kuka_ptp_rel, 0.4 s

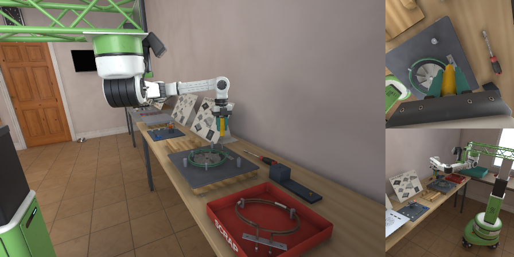R joints -67 83 86 95 -83 -94 80, 788 152 185, 1 0 -100, 96 -29 1, 27. Torso joints 455. Base. Camera 281 -658 479, 37 88 -29, 91 -40 -5

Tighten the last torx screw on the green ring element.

PTP_REL {A1 0.17, A2 -0.53, A3 -0.59, A4 -0.52, A5 0.07, A6 -0.67, A7 51.60}
GRIP(0.2)
